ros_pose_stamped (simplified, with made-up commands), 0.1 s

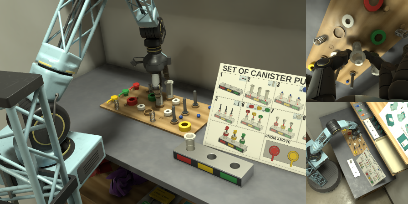R 672 -102 935, 0 -1 -100, 96 27 0, 24, tips 0 -24 175, 30 119 161, 0 23 177, -30 119 162. Camera -602 -660 1637, 80 37 -48, 37 -92 -10
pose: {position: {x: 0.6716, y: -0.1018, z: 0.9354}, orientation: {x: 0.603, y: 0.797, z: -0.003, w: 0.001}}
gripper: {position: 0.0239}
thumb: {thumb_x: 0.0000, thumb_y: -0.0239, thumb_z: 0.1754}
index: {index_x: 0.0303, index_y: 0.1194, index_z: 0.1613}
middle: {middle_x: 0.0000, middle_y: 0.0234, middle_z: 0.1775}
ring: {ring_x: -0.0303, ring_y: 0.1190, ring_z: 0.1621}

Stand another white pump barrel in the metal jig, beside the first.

pose: {position: {x: 0.6717, y: -0.1018, z: 0.9383}, orientation: {x: 0.603, y: 0.797, z: -0.003, w: 0.001}}
gripper: {position: 0.0089}
thumb: {thumb_x: 0.0000, thumb_y: -0.0099, thumb_z: 0.1704}
index: {index_x: 0.0303, index_y: 0.1114, index_z: 0.1673}
middle: {middle_x: 0.0000, middle_y: 0.0028, middle_z: 0.1700}
ring: {ring_x: -0.0303, ring_y: 0.1100, ring_z: 0.1681}
